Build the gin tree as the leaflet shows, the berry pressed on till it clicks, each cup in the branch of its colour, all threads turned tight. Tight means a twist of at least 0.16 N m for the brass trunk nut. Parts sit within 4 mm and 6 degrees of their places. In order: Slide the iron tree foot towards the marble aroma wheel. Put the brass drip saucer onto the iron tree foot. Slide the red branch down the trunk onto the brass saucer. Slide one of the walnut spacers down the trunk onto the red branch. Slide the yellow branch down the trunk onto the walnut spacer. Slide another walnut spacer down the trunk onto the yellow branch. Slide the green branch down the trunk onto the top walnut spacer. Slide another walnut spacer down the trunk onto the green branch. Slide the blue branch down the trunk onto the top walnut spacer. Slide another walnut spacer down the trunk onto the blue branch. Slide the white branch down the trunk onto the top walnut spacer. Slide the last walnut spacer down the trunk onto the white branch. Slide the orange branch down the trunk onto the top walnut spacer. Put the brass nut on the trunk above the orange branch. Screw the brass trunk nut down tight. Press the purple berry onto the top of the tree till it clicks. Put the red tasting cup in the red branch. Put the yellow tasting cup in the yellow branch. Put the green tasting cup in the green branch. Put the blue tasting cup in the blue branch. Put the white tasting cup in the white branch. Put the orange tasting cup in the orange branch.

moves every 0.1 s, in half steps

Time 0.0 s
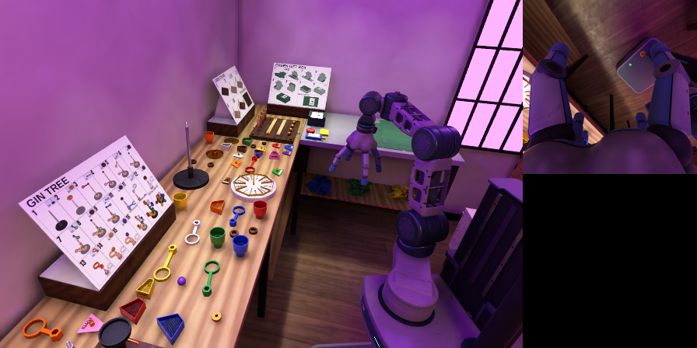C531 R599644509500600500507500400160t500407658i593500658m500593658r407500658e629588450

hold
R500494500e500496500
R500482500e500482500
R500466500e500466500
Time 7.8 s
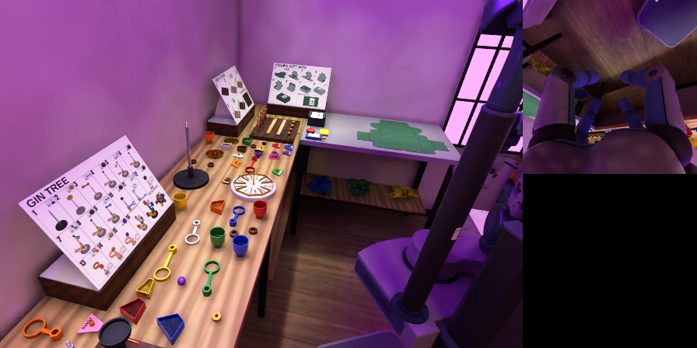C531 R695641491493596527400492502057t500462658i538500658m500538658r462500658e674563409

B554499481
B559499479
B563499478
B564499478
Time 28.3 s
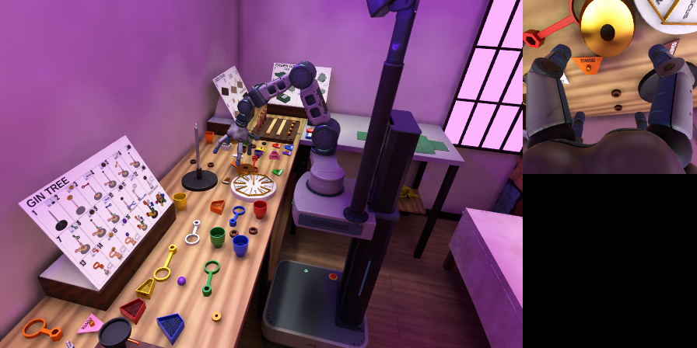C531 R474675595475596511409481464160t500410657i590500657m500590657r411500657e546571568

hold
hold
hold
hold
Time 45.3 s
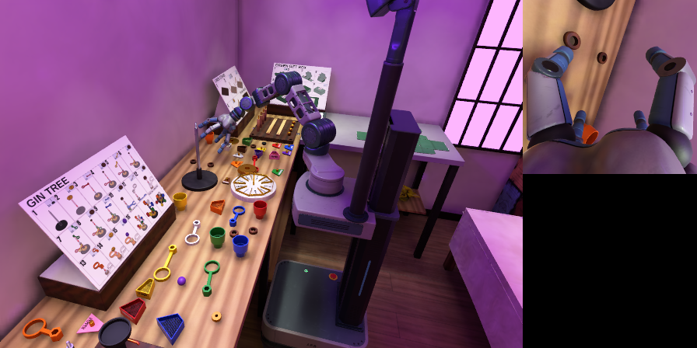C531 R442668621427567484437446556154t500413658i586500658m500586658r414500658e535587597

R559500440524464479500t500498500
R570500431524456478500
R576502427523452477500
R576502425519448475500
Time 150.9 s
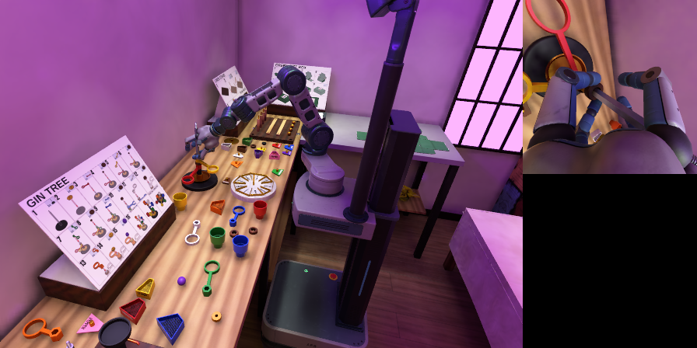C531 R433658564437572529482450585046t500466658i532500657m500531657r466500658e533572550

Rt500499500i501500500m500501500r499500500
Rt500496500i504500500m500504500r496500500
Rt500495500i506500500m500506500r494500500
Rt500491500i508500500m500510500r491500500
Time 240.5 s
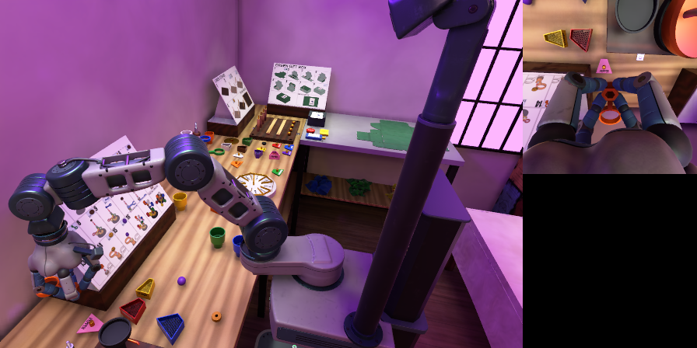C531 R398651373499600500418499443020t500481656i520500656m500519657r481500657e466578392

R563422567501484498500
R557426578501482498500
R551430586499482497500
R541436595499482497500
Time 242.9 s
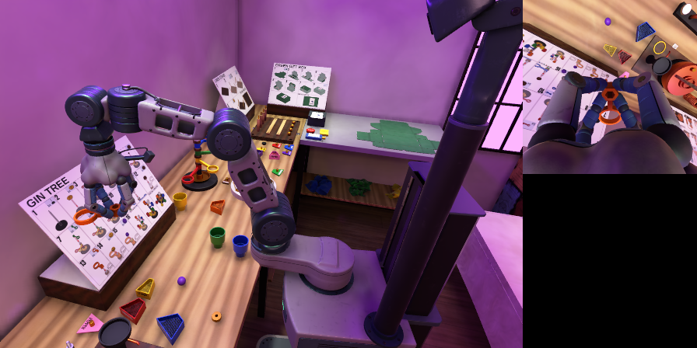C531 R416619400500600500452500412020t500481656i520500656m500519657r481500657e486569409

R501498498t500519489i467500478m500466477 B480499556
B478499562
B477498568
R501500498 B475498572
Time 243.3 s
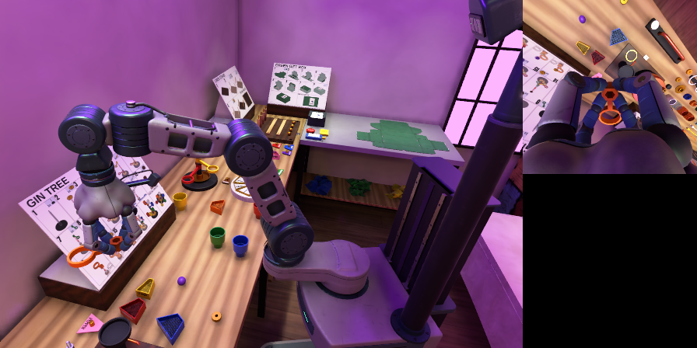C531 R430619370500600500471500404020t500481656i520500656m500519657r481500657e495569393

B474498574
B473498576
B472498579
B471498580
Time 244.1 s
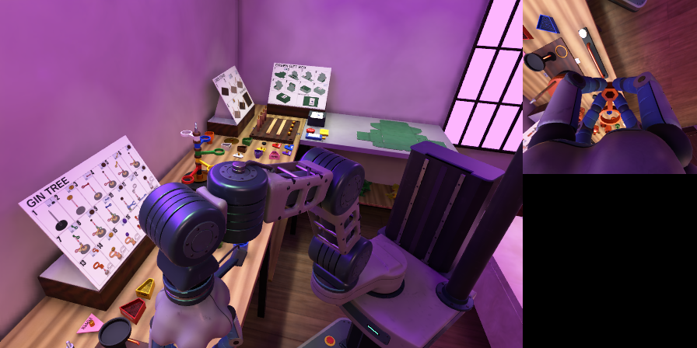C531 R482619315500600500516500401020t500481656i520500656m500519657r481500657e532569364

B474498575
B475498572
B476498568
B477498563
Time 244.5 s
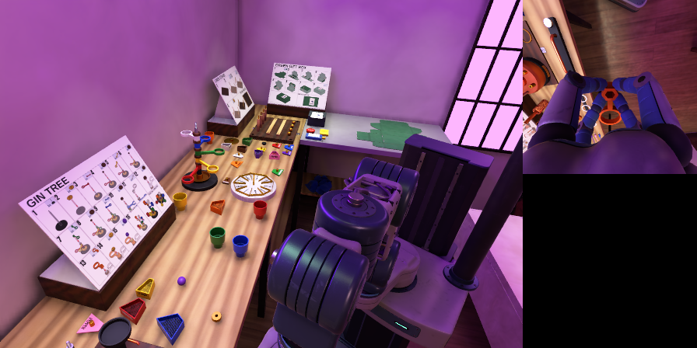C531 R519619296500600500540500409020t500481656i520500656m500519657r481500657e553569357

B479498557
R497500501 B482498551
B484499545
R497500501 B486499538
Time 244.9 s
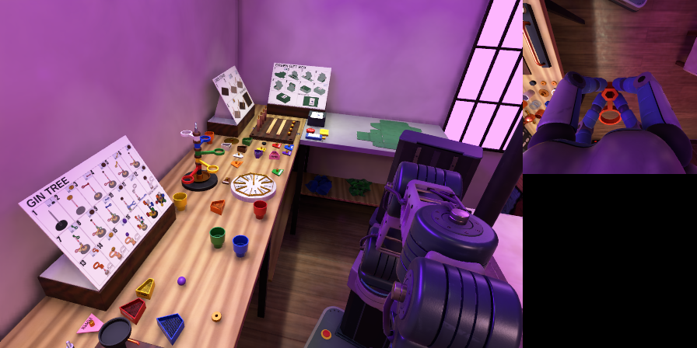C531 R544619290500600500554500416020t500481656i520500656m500519657r481500657e570569355

B489499532
B491499526
R498500499 B494499518
R497500501 B497499510
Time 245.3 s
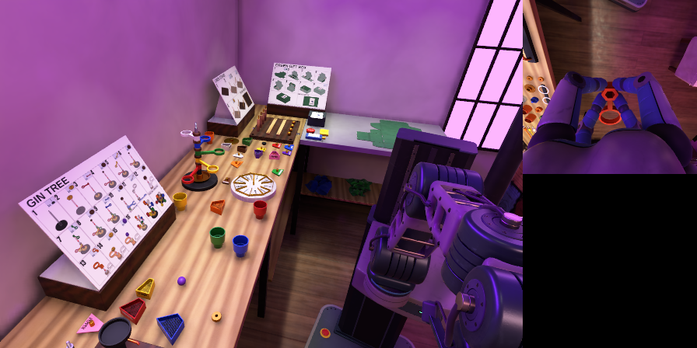C531 R555619288500600500560500420020t500481656i520500656m500519657r481500657e577569355

R496500500 B497499503
B492499499
B483499495
B473499491
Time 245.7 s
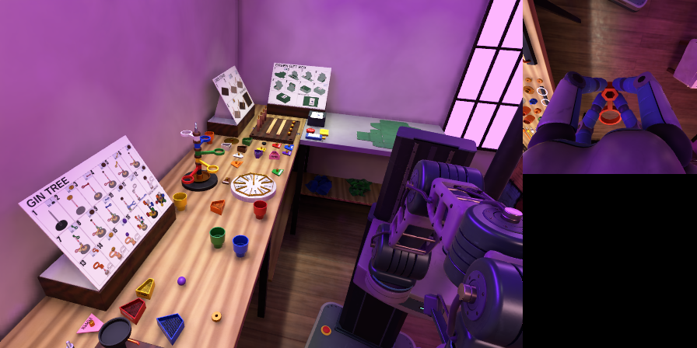C531 R558619293500600500560500420020t500481656i520500656m500519657r481500657e580569358

B463500485
B454500481
B447501480
B442501479
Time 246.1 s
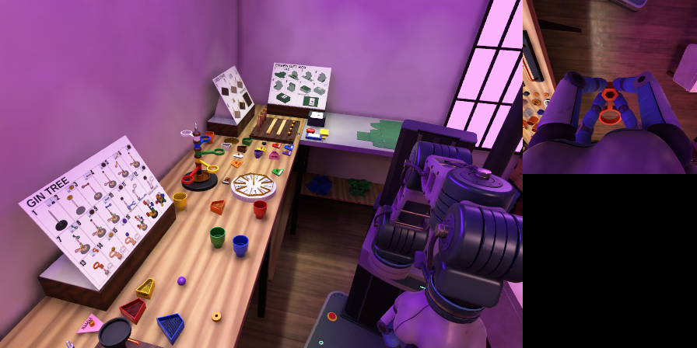C531 R562619314500600500557500418020t500481656i520500656m500519657r481500657e587569377

R499500502 B438502478
B435502478
R499498502 B434502479
B434502481
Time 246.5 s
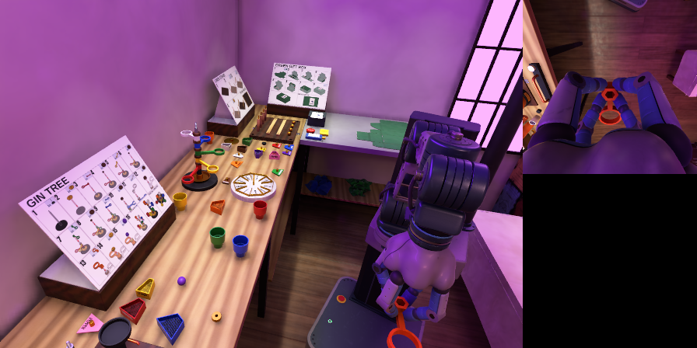C531 R569619343500600500552500414020t500481656i520500656m500519657r481500657e597569404

B437502481
B441502483
R501500498 B447502486
B454501488
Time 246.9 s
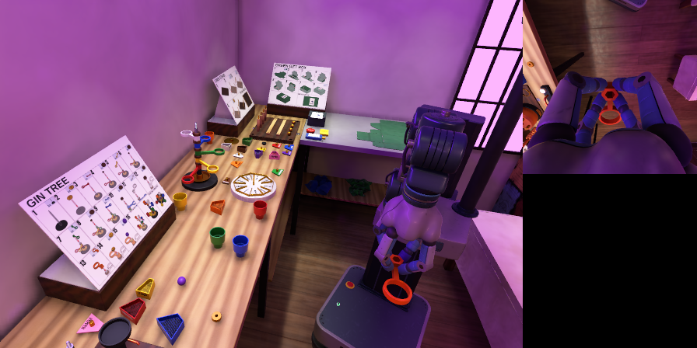C531 R577619368500600500547500412020t500481656i520500656m500519657r481500657e609569428

B462501492
R499502497 B471501493
B481501496
B492501499
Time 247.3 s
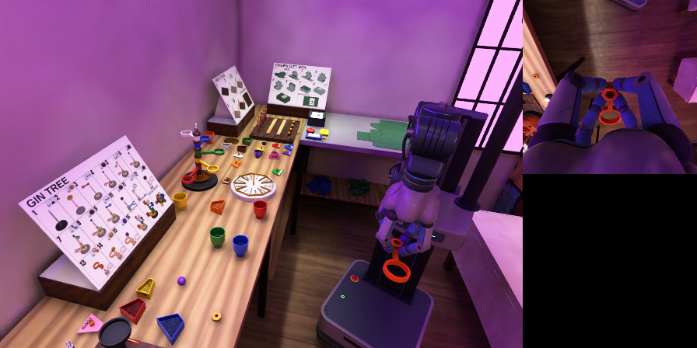C531 R582619379500600500545500411020t500481656i520500656m500519657r481500657e615569440

Rt500518490i467500477m499466476r533500478 B499501497
B501501488
B500501476
R498498504 B500501465
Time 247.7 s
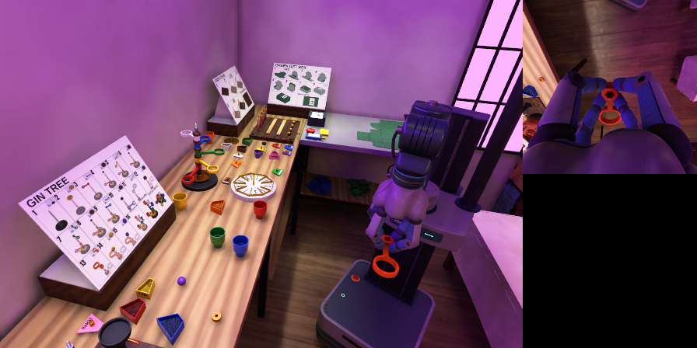C531 R576619383500600500541500409020t500480656i519500656m500519657r481500657e613569442

R497500503 B500501455
R497500501 B500501447
R497500501500502500500 B500501439
R499498502 B501501434
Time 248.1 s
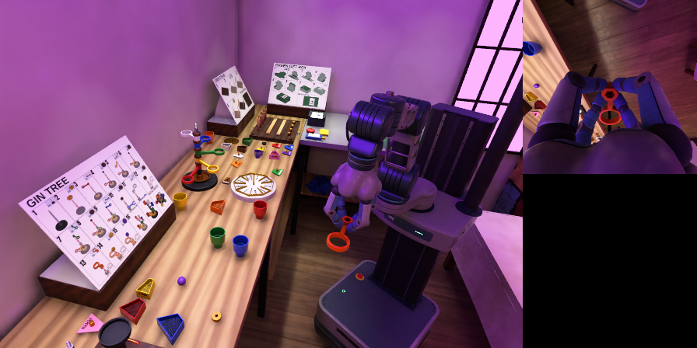C531 R556619401500600500524500403020t500480656i519500656m500519657r481500657e604569452

B501501429
B500501425
B500501422
B500501422
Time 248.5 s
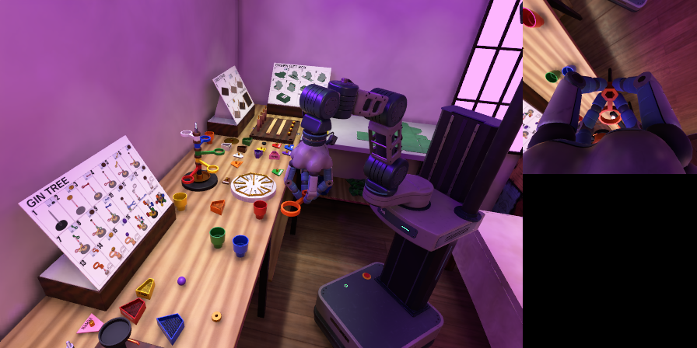C531 R534619430500600500501500400020t500480656i519500656m500519657r481500657e593569468

R500500500 B500501424
B500501426
B501501430
B501501436
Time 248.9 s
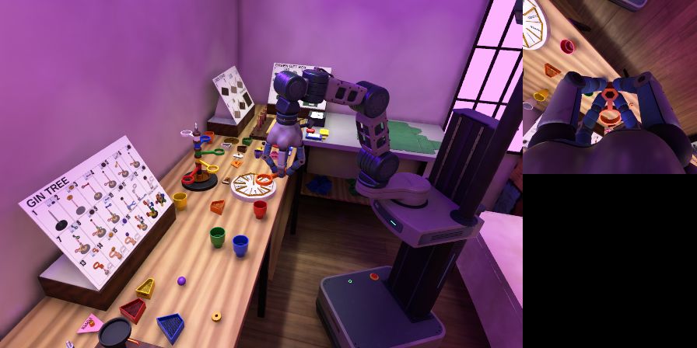C531 R521619462500600500478500402020t500480656i519500656m500519657r481500657e587569486

B501501443
B500501451
R501500498 B500501460
B501501470
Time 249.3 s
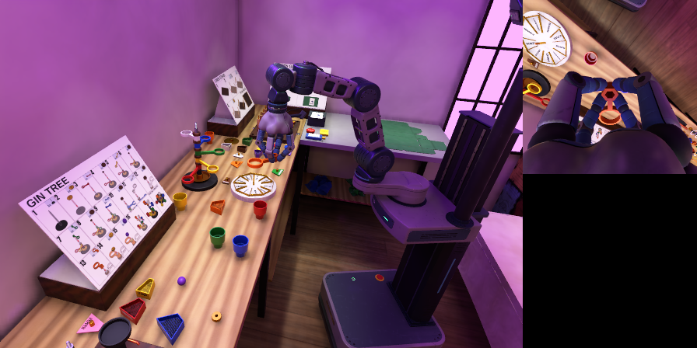C531 R516619483500600500465500407020t500480656i519500656m500519657r481500657e585569499

B501501480
R499500497 B501501490
R501498498 B504501496
B513501494
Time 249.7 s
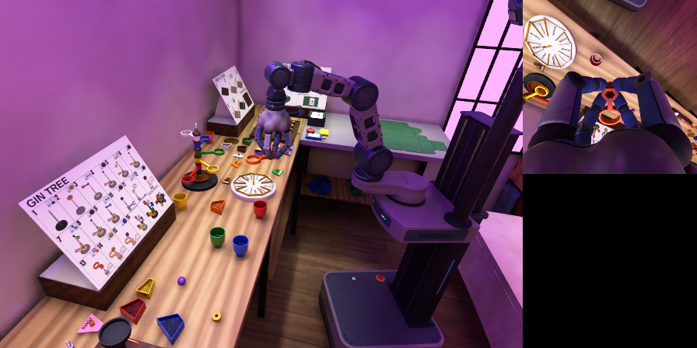C531 R515619486500600500462500407020t500480656i519500656m500519657r481500657e584569502

R499500497500498500500 B524501486
B535500474
R496502505500500500500 B544499465
B551498461
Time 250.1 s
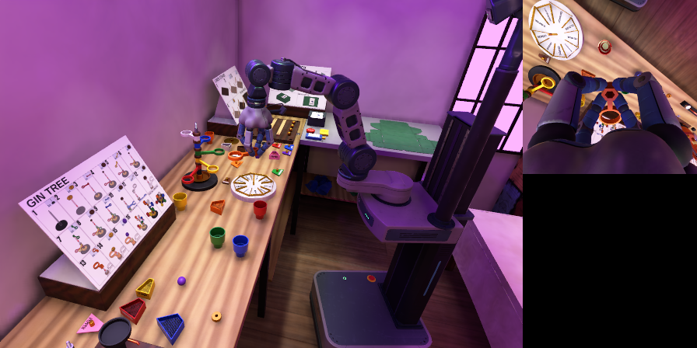C531 R497619493500600500458500409020t500480656i519500656m500519657r481500657e569569504

B557497459
B562497458
R499500502 B565496459
B565496459
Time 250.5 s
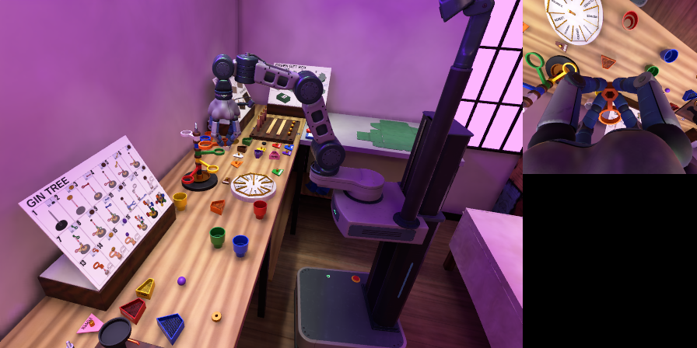C531 R469619512500600500448500414020t500480656i519500656m500519657r481500657e543569514

B563496462
B559496467
B552497471
B544497477
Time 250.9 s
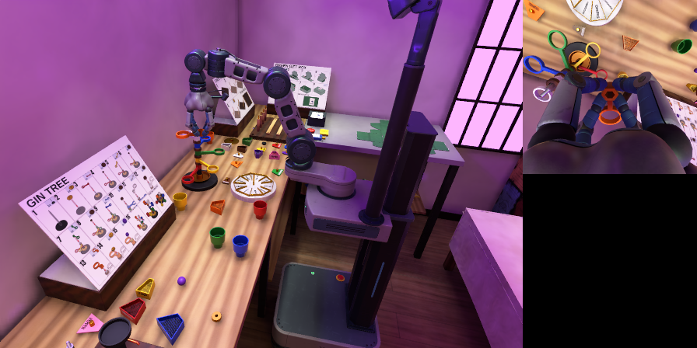C531 R445619531500600500440500420020t500480656i519500656m500519657r481500657e518569526

Rm499466475 B536497483
R502498496m499466475 B526498490
Rm499466476 B514498498
hold
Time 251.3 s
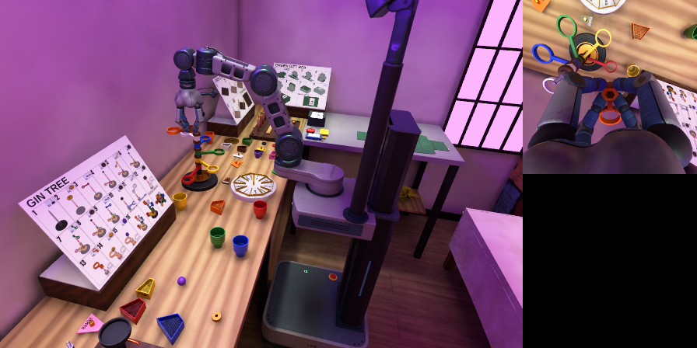C531 R437619537500600500438500422020t500480656i519500656m500519656r481500657e507569532

hold
hold
hold
hold
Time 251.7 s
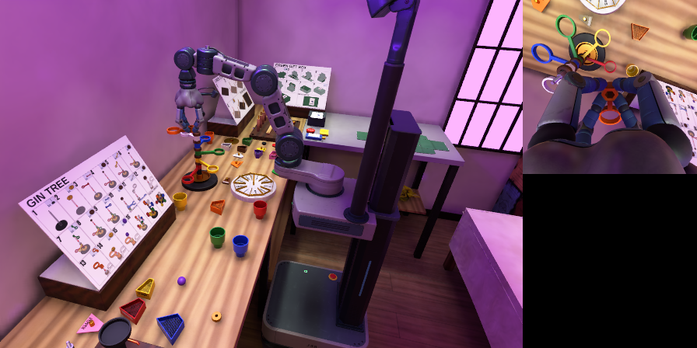C531 R437619537500600500438500422020t500480656i519500656m500519656r481500657e507569532

Rm499466476
Rm499466476
Rm499466476
Rm499466476
Rm499466476
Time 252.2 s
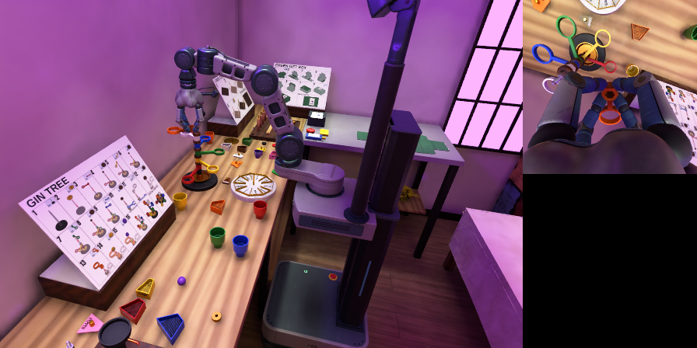C531 R437619537500600500438500422020t500480656i519500656m500519656r481500657e508569532

R499500502m499466476 B500500500
R499498513500498500500m499466476
R499496528500496500500t500518491m499466476
R497494555500490500500m499466476
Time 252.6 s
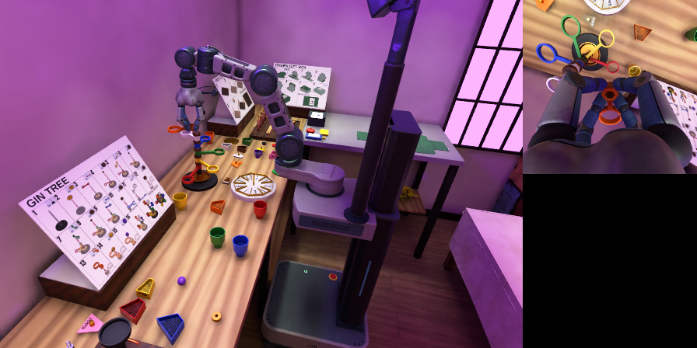C531 R437619541500600500440500420020t500480656i519500656m500519656r481500657e507569533

R496492578500486500500m499466476
R496490594500484500500m499466476
R497490592500484500500m499466476
R496492572500488500500m499466476
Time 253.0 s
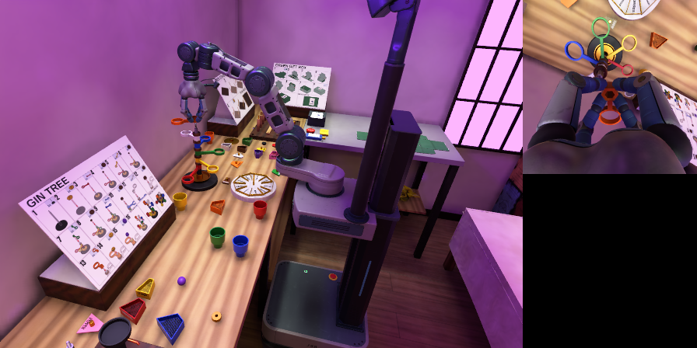C531 R436617560500600500449500414020t500480656i519500656m500519656r481500657e503572542

R496496546500494500500m498466476
R498498521m498466476
Rm498466476
Rm498466476
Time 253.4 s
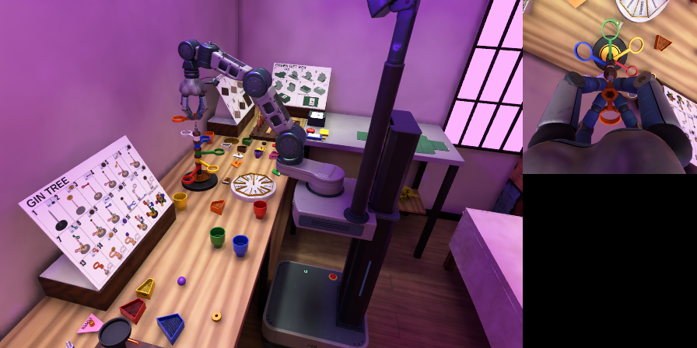C531 R436616564500600500451500413020t500480656i519500656m500519656r481500657e501575545

Rm498466476
Rm498466476
Rm498466476
Rm498466476
R501500498m498466476
R501500498500498500500m498466476
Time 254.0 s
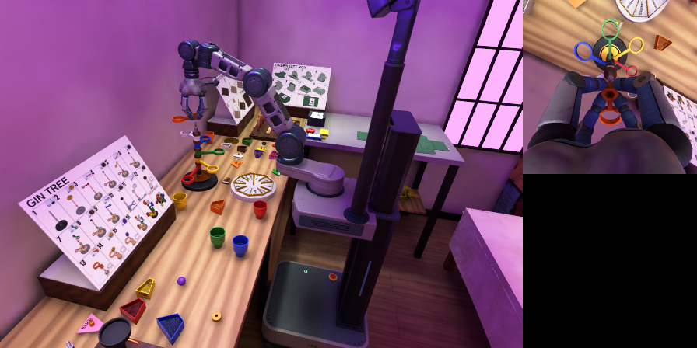C531 R436616563500600500451500413020t500480656i519500656m500519656r481500657e501574545

Rm498466476
Rm498466476
Rm498466476
Rm498466476
R500504500500502500500m498466476
R500514500500504500500m498466476
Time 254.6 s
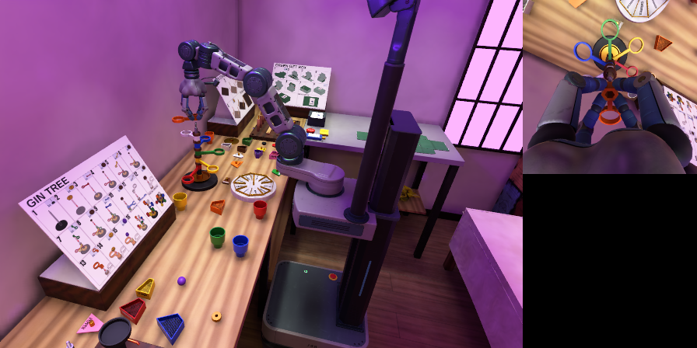C531 R436617563500600500451500413020t500480656i519500656m500519656r481500657e501574545

R503528499499504502500m498466476
R503542499m498466476
R503544499m498466476
R501536498m498466476
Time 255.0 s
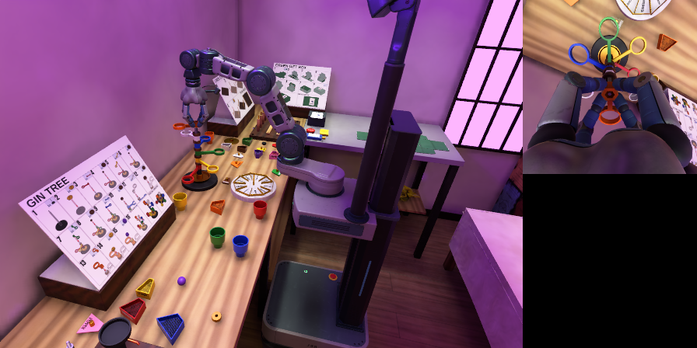C531 R436625563500600500449500414020t500480656i519500656m500519656r481500657e504572544

R500528500m498466476
R499522502m498466476
R500520500500500500500m498466476
R501516498m498466476e502496496
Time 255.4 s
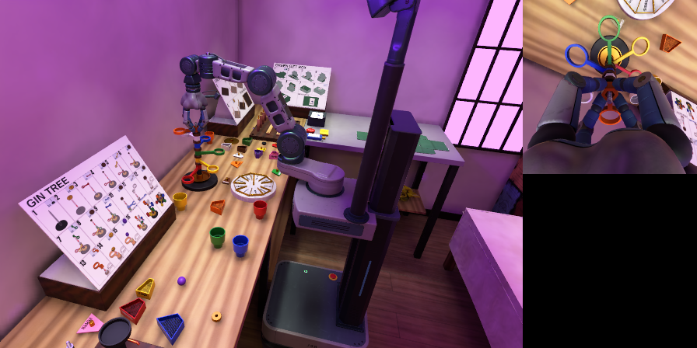C531 R436630563500600500449500414020t500480656i519500656m500519656r481500657e505572545

R500510500m498466476e502496496
Ri467499477m498466476r533499478e501498498
R502502501i467499477m498466476r533499478
Ri467499477m498466476r533499478
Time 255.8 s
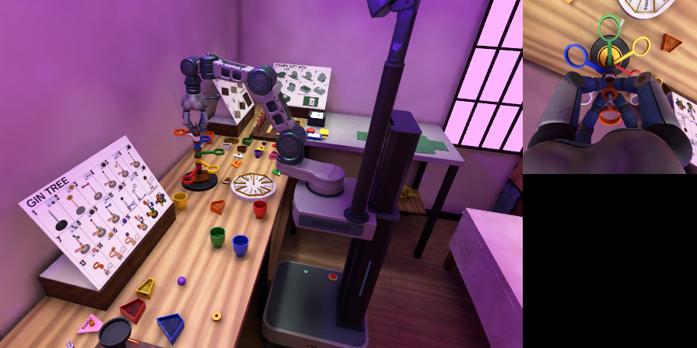C531 R436631563500600500449500414020t500480656i519500656m500519656r481500657e506572544

Ri467499477m498466476r533499478
Ri467499477m498466476r533499478
Rt500515492i473499483m498472482r527499483
Rt500506498i489500495m499489495r511500495
Rt500499500i501500500m500501500r499500500
Rt500497500i503500500m500503500r497500500
Rt500495500i505500500m500504500r495500500
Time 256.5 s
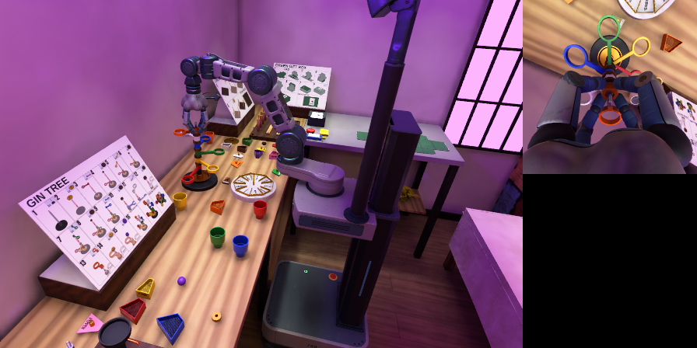C531 R436631563500600500449500414025t500478656i522500657m500522657r478500657e506572544

Rt500489500i511500500m500511500r489500500
Rt500490501m500511500r488500500
Rt500494501m500508501r492500501
R498498499r497500500
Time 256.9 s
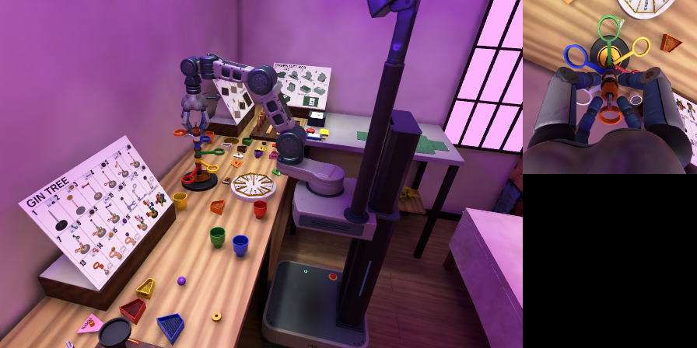C531 R436631563500600500449500414045t500468657i532500657m500532657r467500658e506572544

R498486499
R500468500i500500501e492500484
R502446496501500503500e489498474
R498428488502500505500e497496477
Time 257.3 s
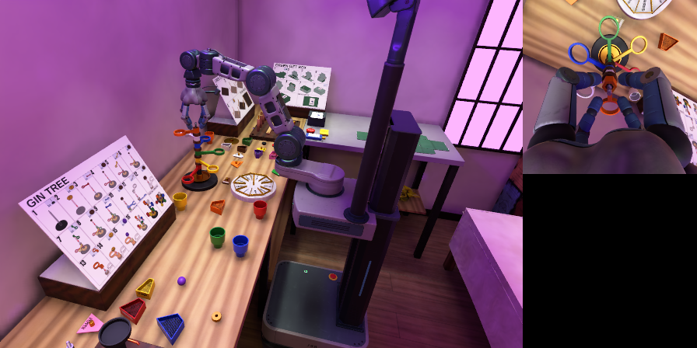C531 R436623562498600500449500414046t500468657i532500658m500533658r467500657e504572541

R498416469505500519500e527480470
R497414449510500534500
R497422423513500542500
R499434409515500543500e586470371
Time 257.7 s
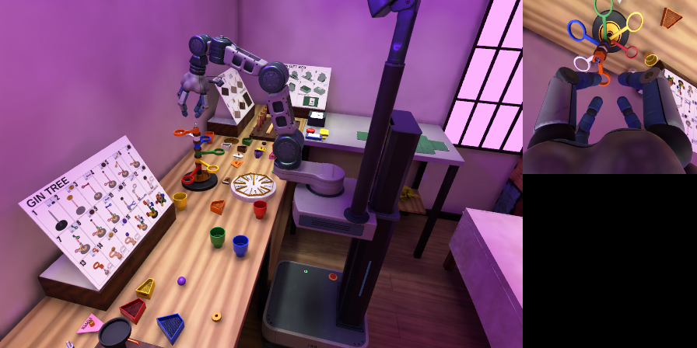C531 R434606550474596507450493414046t500468657i532500658m500533658r467500657e515566530

R509462400514500538500e592480367
R524492389511498531500e597490386
R534518391509498521500
R536536392505500513500
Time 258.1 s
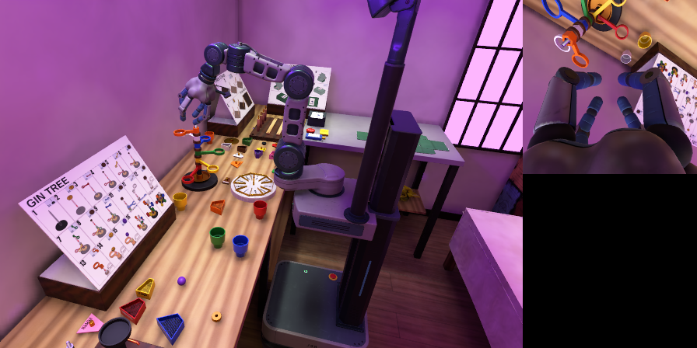C531 R438605528454588513453489412046t500468657i532500658m500533658r467500657e535563507

R536546392503500508500
R536552396503498503500
R537554401504498502500
R537558401502498501500
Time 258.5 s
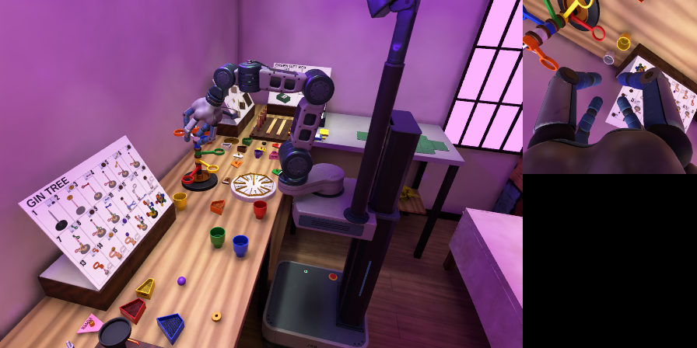C531 R446616506451586515454489412046t500468657i532500658m500533658r467500657e548564498

R539560399
R540560404500498500500
R540562404
R540564404501498498500
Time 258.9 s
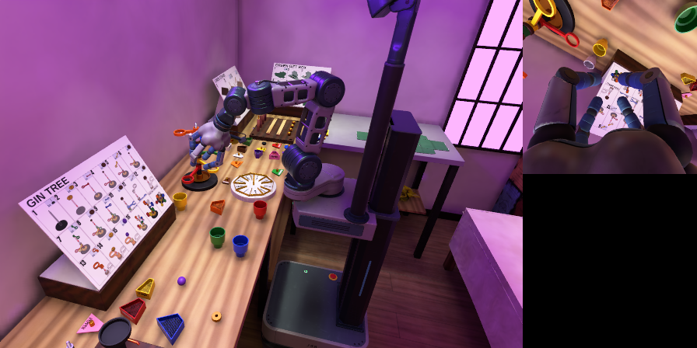C531 R454630485451586514455489411046t500468657i532500658m500533658r467500657e554564493

R538564403500498496500
R538562403
R535562404498498495500
R534560402499496493500
